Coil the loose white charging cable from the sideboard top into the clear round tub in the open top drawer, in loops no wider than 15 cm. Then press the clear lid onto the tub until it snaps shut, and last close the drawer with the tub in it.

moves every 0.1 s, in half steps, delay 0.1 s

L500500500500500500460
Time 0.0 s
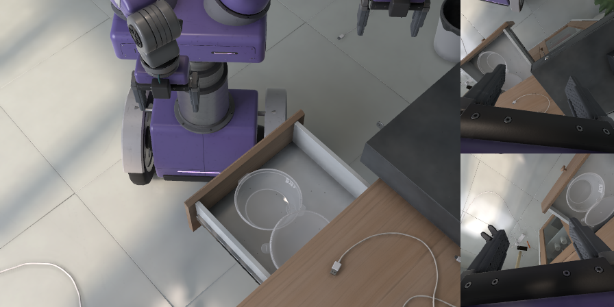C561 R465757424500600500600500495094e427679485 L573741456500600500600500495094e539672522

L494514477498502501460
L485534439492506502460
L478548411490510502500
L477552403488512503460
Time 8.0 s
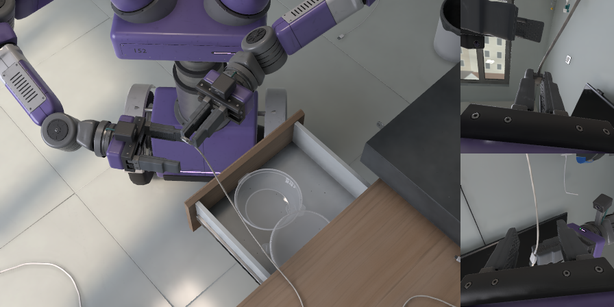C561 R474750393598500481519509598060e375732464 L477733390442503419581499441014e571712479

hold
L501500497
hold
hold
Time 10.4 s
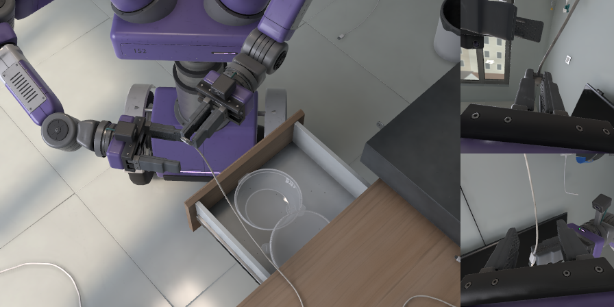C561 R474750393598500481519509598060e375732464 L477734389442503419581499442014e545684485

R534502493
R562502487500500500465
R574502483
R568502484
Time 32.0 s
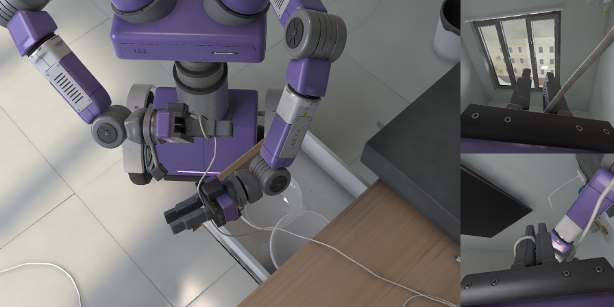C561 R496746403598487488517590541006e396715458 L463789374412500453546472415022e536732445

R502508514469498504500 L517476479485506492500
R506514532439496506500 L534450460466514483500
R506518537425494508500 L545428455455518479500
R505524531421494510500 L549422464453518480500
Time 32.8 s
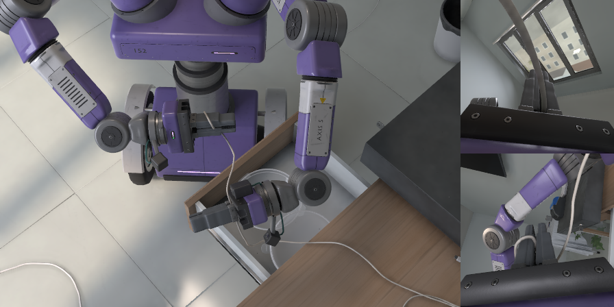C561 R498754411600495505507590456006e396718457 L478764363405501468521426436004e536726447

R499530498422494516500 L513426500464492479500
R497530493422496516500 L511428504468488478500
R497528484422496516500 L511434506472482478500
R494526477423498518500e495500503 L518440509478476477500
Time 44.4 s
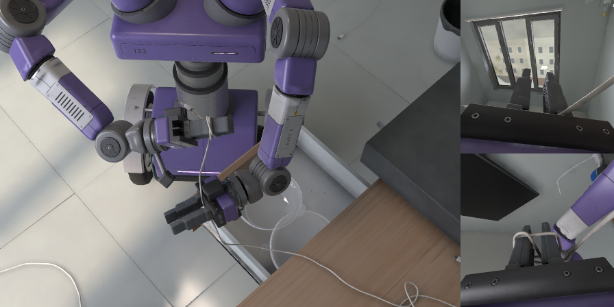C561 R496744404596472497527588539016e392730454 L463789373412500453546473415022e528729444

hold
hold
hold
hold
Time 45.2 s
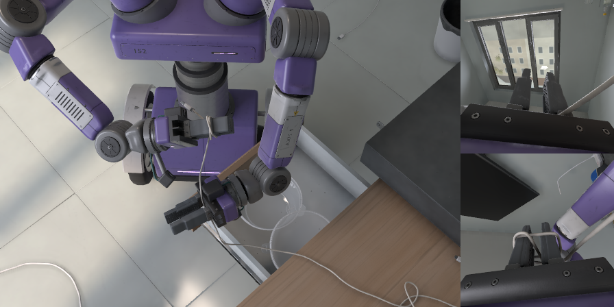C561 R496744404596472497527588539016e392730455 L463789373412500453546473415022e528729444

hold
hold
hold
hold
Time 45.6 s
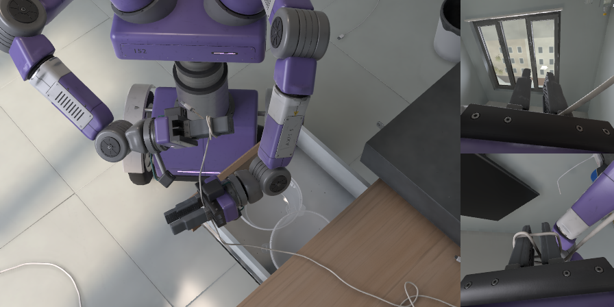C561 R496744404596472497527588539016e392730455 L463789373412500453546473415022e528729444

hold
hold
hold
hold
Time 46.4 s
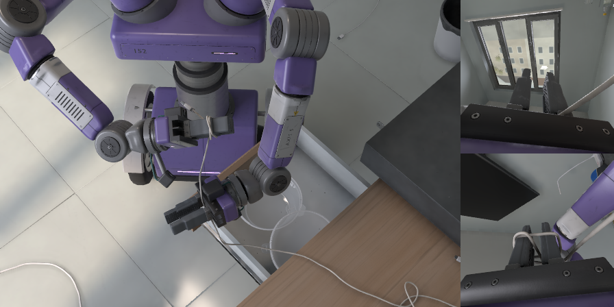C561 R496744404596472497527588539016e392730455 L463789373412500453546473415022e528729444

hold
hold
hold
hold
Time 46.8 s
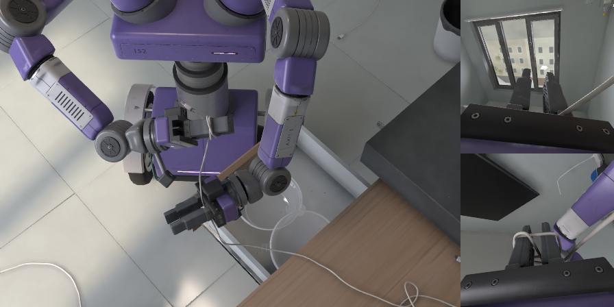C561 R496744404596472497527588539016e392730455 L463789373412500453546473415022e528729444

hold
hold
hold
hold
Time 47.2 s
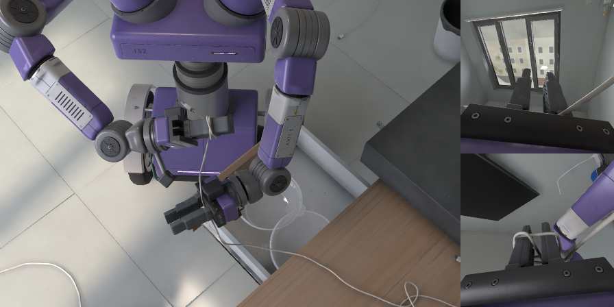C561 R496744404596472497527588539016e392730455 L463789373412500453546473415022e528729444

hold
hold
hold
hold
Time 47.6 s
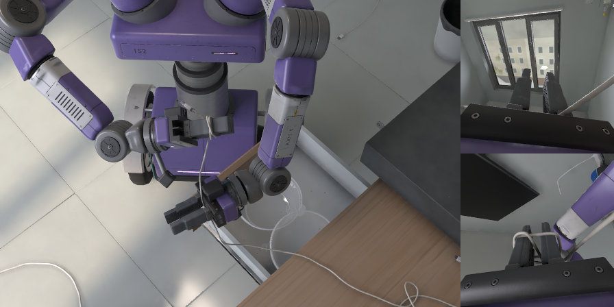C561 R496744404596472497527588539016e392730455 L463789373412500453546473415022e528729444

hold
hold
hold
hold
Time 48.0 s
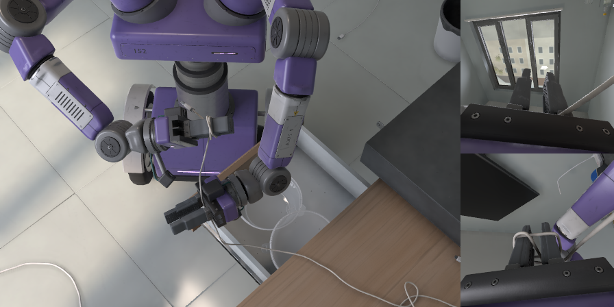C561 R496744404596472497527588539016e392730455 L463789373412500453546473415022e528729444

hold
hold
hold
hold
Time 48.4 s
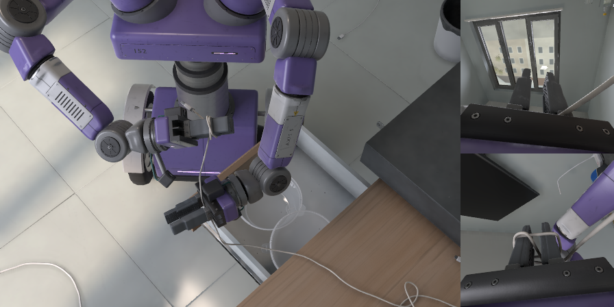C561 R496744404596472497527588539016e392730455 L463789373412500453546473415022e528729444

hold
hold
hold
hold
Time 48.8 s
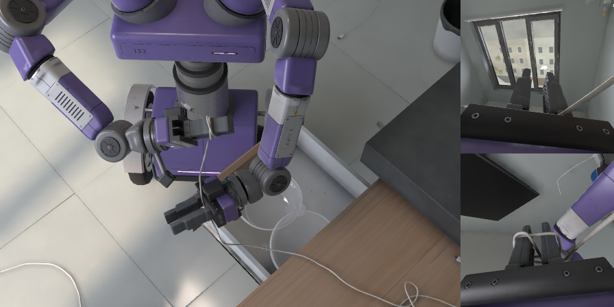C561 R496744404596472497527588539016e392730455 L463789373412500453546473415022e528729444

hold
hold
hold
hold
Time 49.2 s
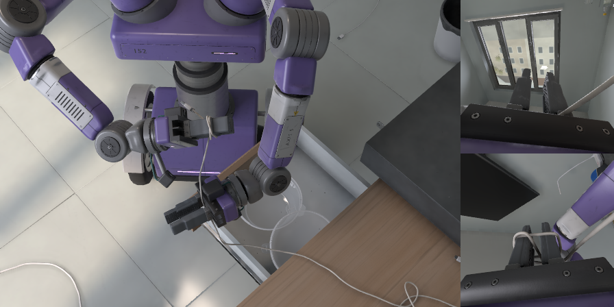C561 R496744404596472497527588539016e392730455 L463789373412500453546473415022e528729444

R500500500500500500540
R500500500500500500540
R500500500500500500540
R500500500500500500540
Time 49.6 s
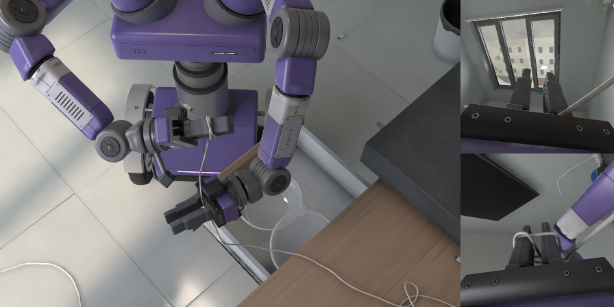C561 R496744404596472497527588539016e392730455 L463789373412500453546473415022e528729444

R500500500500500500540
R500500500500500500540
R500500500500500500540
R500500500500500500540
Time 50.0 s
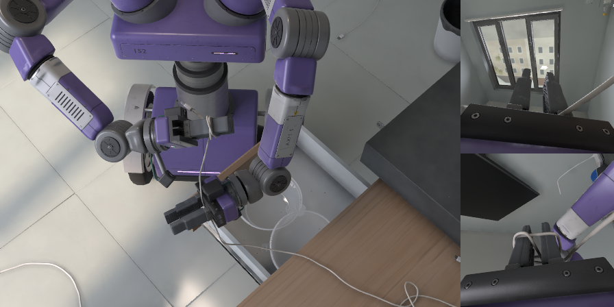C561 R496744404596472497527588539016e392730455 L463789373412500453546473415022e528729444

R500500500500500500540
R500500500500500500540
R500500500500500500540
R500500500500500500540
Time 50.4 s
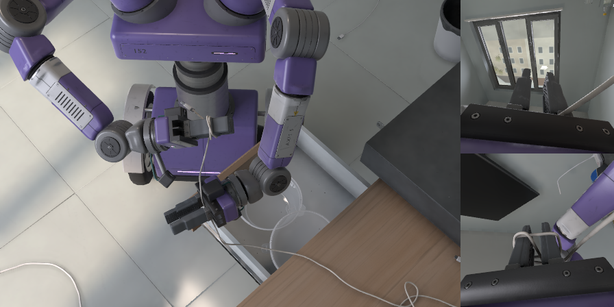C561 R496744404596472497527588539016e392730455 L463789373412500453546473415022e528729444

R500500500500500500540
R500500500500500500540
R500500500500500500540
R500500500500500500540
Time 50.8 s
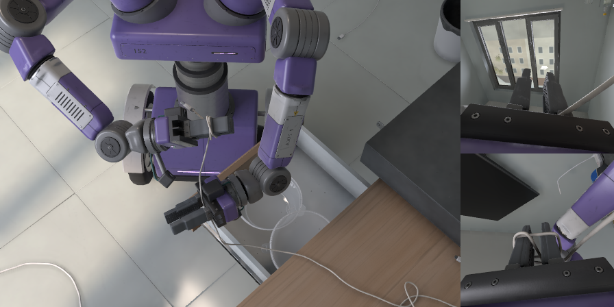C561 R496744404596472497527588539016e392730455 L463789373412500453546473415022e528729444

R500500500500500500540
R500500500500500500540
R500500500500500500540
R500500500500500500540
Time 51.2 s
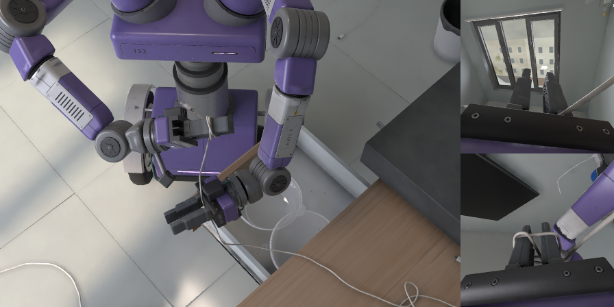C561 R496744404596472497527588539016e392730455 L463789373412500453546473415022e528729444

R500500500500500500540
R500500500502500499540
R500500500502500499540
R500500500500500500540
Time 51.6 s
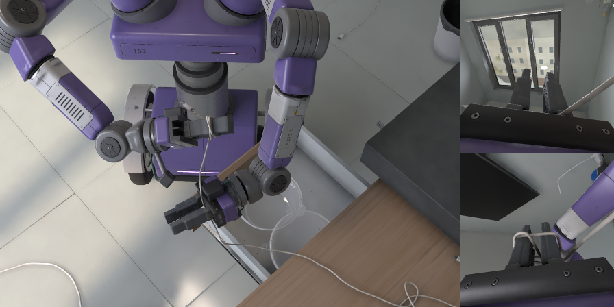C561 R496744404596471497528588539016e392730454 L463789373412500453546473415022e528729444

R500500500500500500540
R500500500500500500540
R500500500500500500540
R500500500500500500540
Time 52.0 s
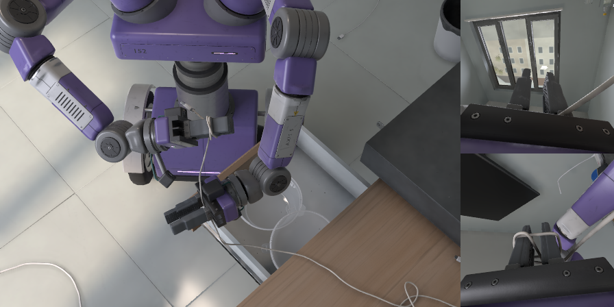C561 R496744404596471497528588539016e392730454 L463789373412500453546473415022e528729444

R500500500501500502540
R500500500501500502540
R500500500500500500540
R500500500500500500540
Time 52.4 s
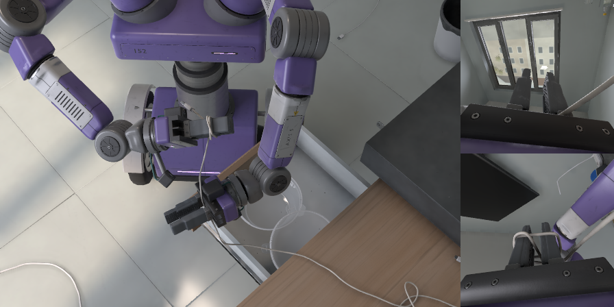C561 R496744404596472497527588539016e392729455 L463789373412500453546473415022e528729444

R500500500500500500540
R500500500500500500540
R500500500500500500540
R500500500500500500540
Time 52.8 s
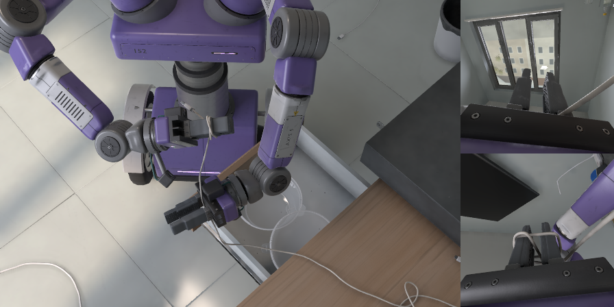C561 R496744404596472497527588539016e392730455 L463789373412500453546473415022e528729444

R500500500500500500540
R500500500500500500540
R500500500500500500540
R500500500500500500540
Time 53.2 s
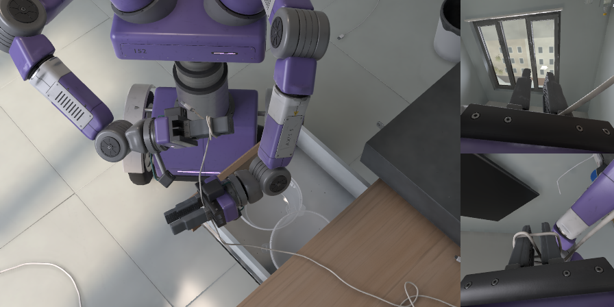C561 R496744404596472497527588539016e392730455 L463789373412500453546473415022e528729444

R500500500500500500540
R500500500500500500540
R500500500500500500540
R500500500500500500540
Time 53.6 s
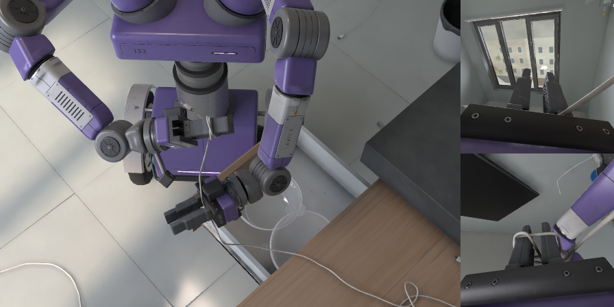C561 R496744404596472497527588539016e392730455 L463789373412500453546473415022e528729444

R500500500500500500540
R500500500500500500540
R500500500500500500540
R500500500500500500540
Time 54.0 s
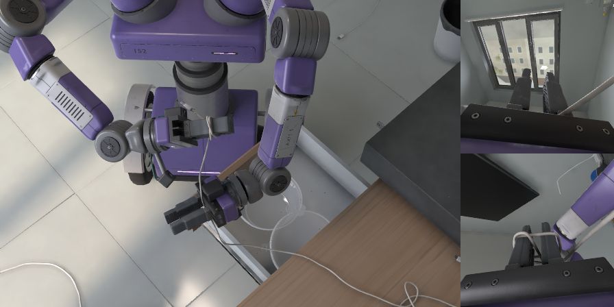C561 R496744404596472497527588539016e392730455 L463789373412500453546473415022e528729444

R500500500500500500540
R500500500500500500540
R500500500500500500540
R500500500500500500540
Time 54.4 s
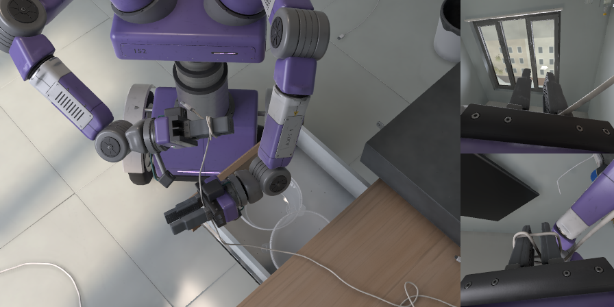C561 R496744404596472497527588539016e392730455 L463789373412500453546473415022e528729444

R500500500500500500540
R500500500500500500540
R500500500500500500540
R500500500500500500540
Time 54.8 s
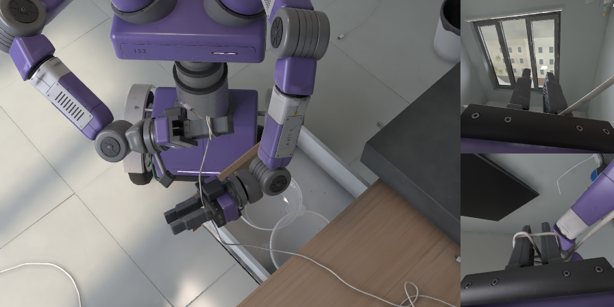C561 R496744404596472497527588539016e392730455 L463789373412500453546473415022e528729444

R500500500500500500540
R500500500500500500540
R500500500500500500540
R500500500500500500540
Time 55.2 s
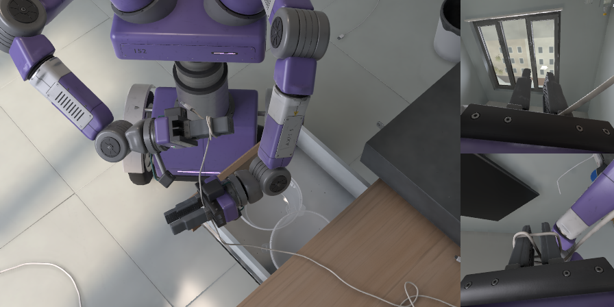C561 R496744404596472497527588539016e392730455 L463789373412500453546473415022e528729444

R500500500500500500540
R500500500500500500540
R500500500500500500540
R500500500500500500540
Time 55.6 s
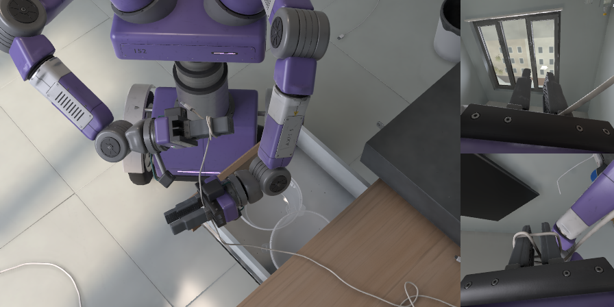C561 R496744404596472497527588539016e392730455 L463789373412500453546473415022e528729444

R500500500500500500540
R500500500500500500540
R500500500500500500540
R500500500500500500540
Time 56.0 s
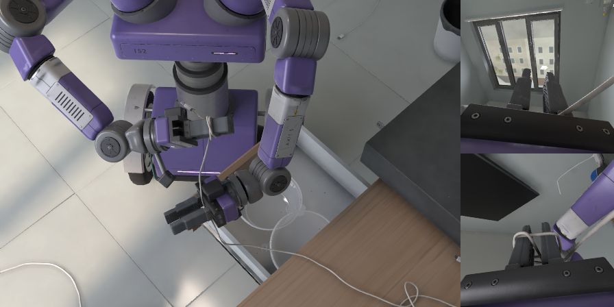C561 R496744404596472497527588539016e392730455 L463789373412500453546473415022e528729444

R500500500500500500540
R500500500500500500540
R500500500500500500540
R500500500500500500540
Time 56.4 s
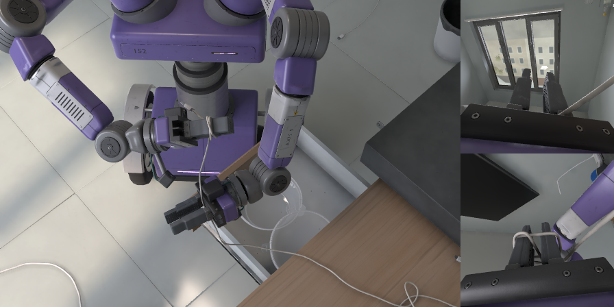C561 R496744404596472497527588539016e392730455 L463789373412500453546473415022e528729444

R500500500500500500540
R500500500500500500540
R500500500500500500540
R500500500500500500540
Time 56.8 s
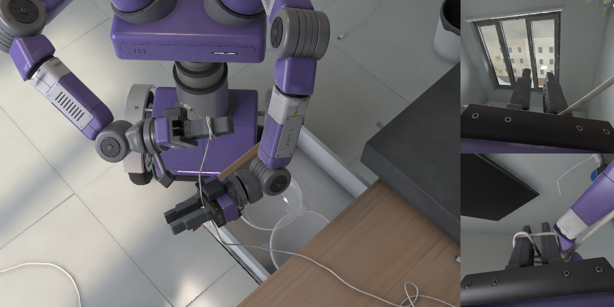C561 R496744404596472497527588539016e392730455 L463789373412500453546473415022e528729444

R500498500500500500540
R500498500500500500540
R500498500485504500540
R500496500457512502540
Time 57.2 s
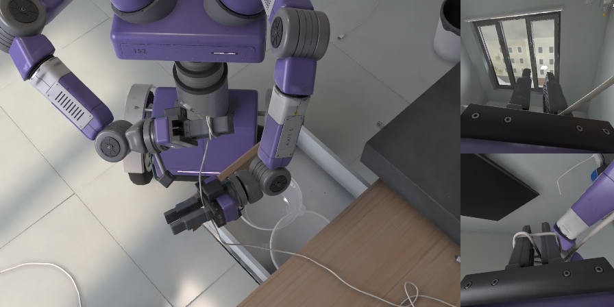C561 R496744404596472497527588538016e392730455 L463789373412500453546473415022e528729444

R500494500437518503540
R500494500428520502540
R500494500428522502540
R500494500428522502540
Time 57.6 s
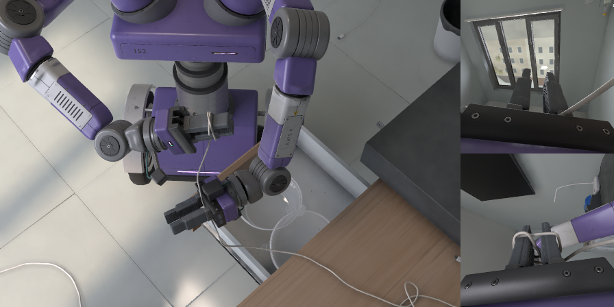C561 R496743404596472497528596491016e391731455 L463789373412500453546473415022e528729444

R500494500428522502540e489520501
R500492500428522502540
R499492498428522502540
R500494500427520505540
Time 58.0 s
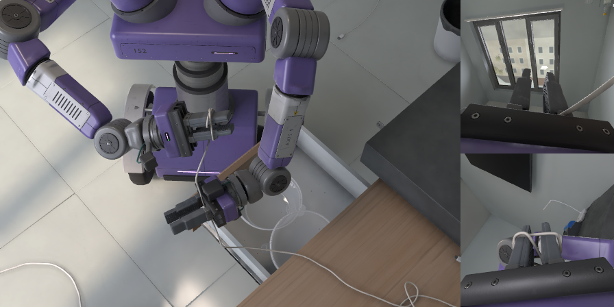C561 R496741404596471497521577440016e388735455 L463789373412500453546473415022e528729444

R500494500429520504540
R500494500428522502540e488524503
R500492500428522502540
R500492500428520502540
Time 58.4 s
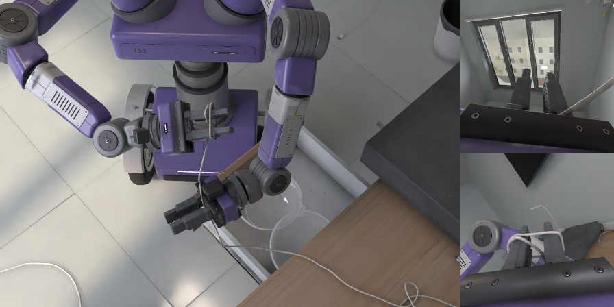C561 R496740404596471497508536407024e387738455 L463789373412500453546473415022e528729444

R500492500428520502538
R500494500428522502500
R500494500429522504500
R498494501429522504500e496528500
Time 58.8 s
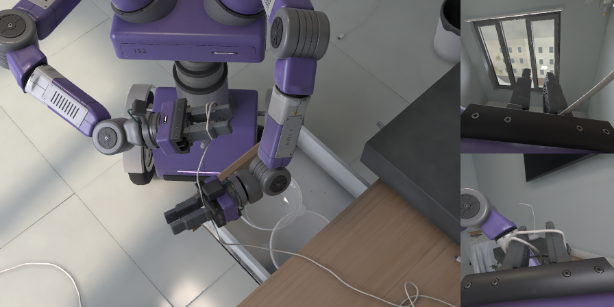C561 R496738404596471497492484402028e385743455 L463789373412500453546473415022e528729444

R500494500428520502500
R500494500428520502500
R500492500428522502500
R498492501428522502500
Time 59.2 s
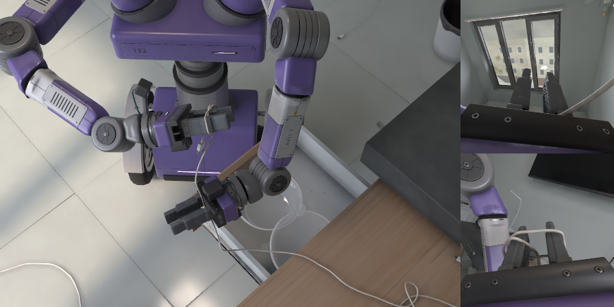C561 R496737404596471497479437426028e385748456 L463789373412500453546473415022e528729444

R500494500429522504500
R500494500429520504500
R500494500444516502500
hold
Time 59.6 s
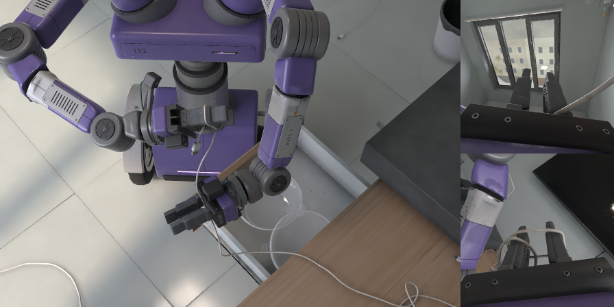C561 R496735404596472497472409471028e384753456 L463789373412500453546473415022e528729444

R500500500494502501500
hold
hold
hold
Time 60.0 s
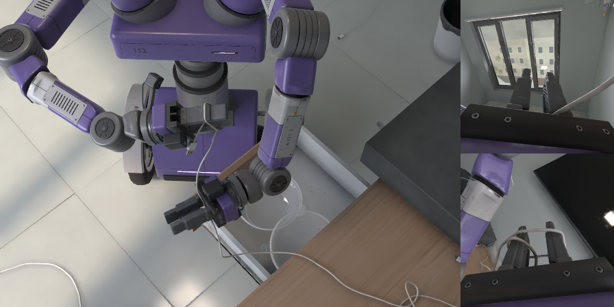C561 R496735404596472497472407478028e384755456 L463789373412500453546473415022e528729444

hold
hold
hold
hold
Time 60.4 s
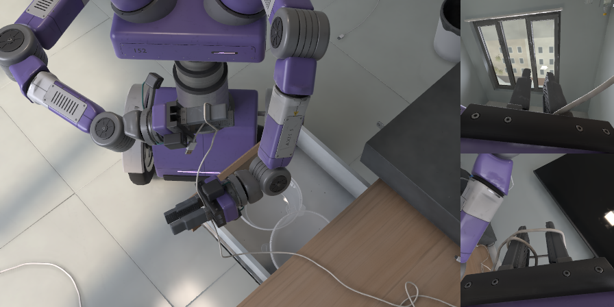C561 R496735404596472497472407477028e384755456 L463789373412500453546473415022e528729444

hold
hold
hold
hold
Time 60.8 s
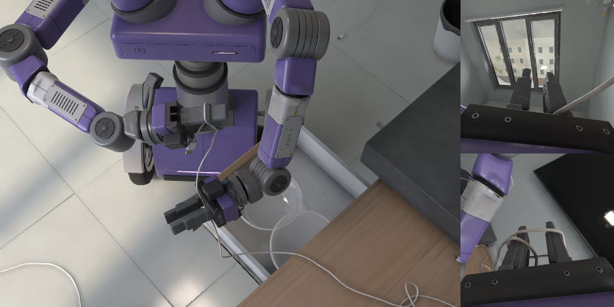C561 R496735404596472497472407477028e384755456 L463789373412500453546473415022e528729444

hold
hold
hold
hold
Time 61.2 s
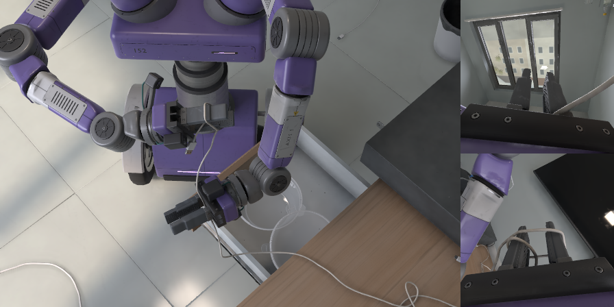C561 R496735404596472497472407477028e384755456 L463789373412500453546473415022e528729444

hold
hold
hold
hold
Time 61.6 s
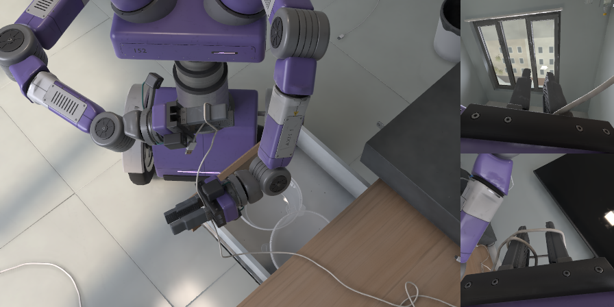C561 R496735404596472497472407477028e384755456 L463789373412500453546473415022e528729444

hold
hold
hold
R501494502472508502500
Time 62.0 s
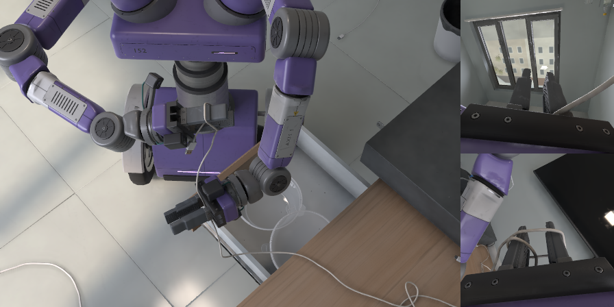C561 R496735404596472497472407477028e384755456 L463789373412500453546473415022e528729444

R503490501444516504500
R501486502433520502500
R500486500433520502500
R500488500433520502500
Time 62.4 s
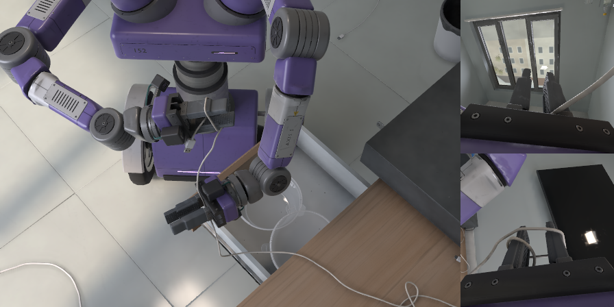C561 R496733404596472497473405517028e385757456 L463789373412500453546473415022e528729444

R500488500433520502500
R500486500433520502500
R500486500431520503500
R501486502431520503500e512522497
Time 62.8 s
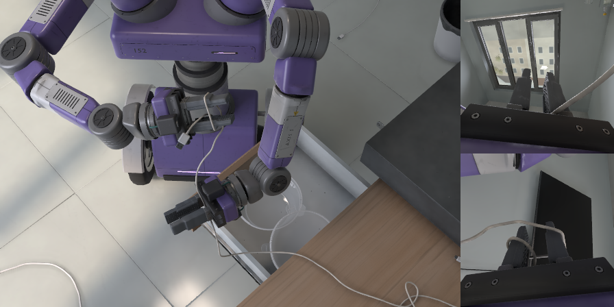C561 R496730404596472497480426564028e386761456 L463789373412500453546473415022e528729444

R500486500433520502500
R500486500433520502500
R500486500433520502500
R500486500433520502500
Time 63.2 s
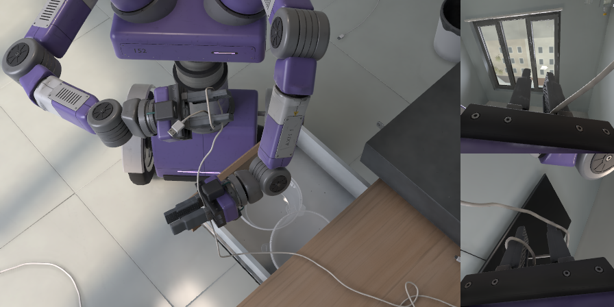C561 R496727404596472497493467594032e388765456 L463789373412500453546473415022e528729444

R500488500437518503500
R500494500461512502500
hold
hold
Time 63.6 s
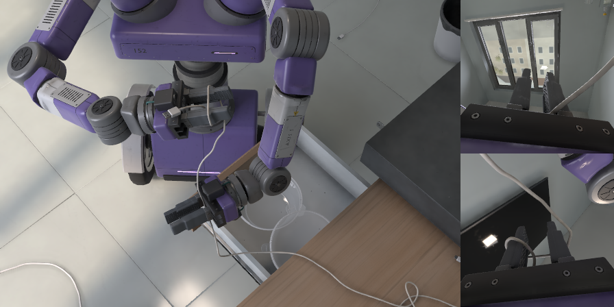C561 R496725404596472497504502600032e390768455 L463789373412500453546473415022e528729444

R500500500500500500537
hold
hold
hold
